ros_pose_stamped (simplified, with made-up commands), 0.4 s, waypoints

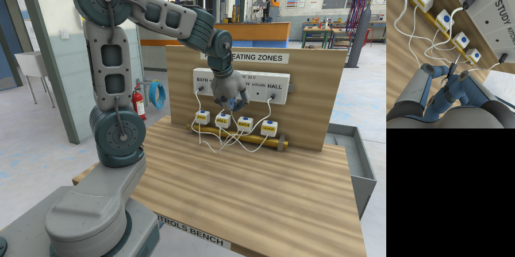R 575 -178 224, 46 -15 -87, -13 -99 10, 4, tips 0 -19 159, -23 0 96, 0 4 150, 16 0 127. Base. Camera -157 -320 516, 83 34 -45, 37 -93 -3
pose: {position: {x: 0.5755, y: -0.1779, z: 0.2235}, orientation: {x: 0.967, y: -0.051, z: 0.242, w: 0.065}}
gripper: {position: 0.0038}
thumb: {thumb_x: 0.0000, thumb_y: -0.0186, thumb_z: 0.1593}
index: {index_x: -0.0225, index_y: 0.0000, index_z: 0.0962}
middle: {middle_x: 0.0000, middle_y: 0.0043, middle_z: 0.1499}
ring: {ring_x: 0.0158, ring_y: 0.0000, ring_z: 0.1275}
base: {forward: 0.0000, left: 0.0000, turn_left: 0.000}

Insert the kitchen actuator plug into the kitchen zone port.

pose: {position: {x: 0.6387, y: -0.2301, z: 0.2388}, orientation: {x: 0.955, y: -0.145, z: 0.254, w: 0.040}}
gripper: {position: 0.0000}
thumb: {thumb_x: 0.0000, thumb_y: 0.0002, thumb_z: 0.1495}
index: {index_x: -0.0235, index_y: 0.0000, index_z: 0.0979}
middle: {middle_x: 0.0000, middle_y: -0.0138, middle_z: 0.1359}
ring: {ring_x: 0.0178, ring_y: 0.0000, ring_z: 0.1252}
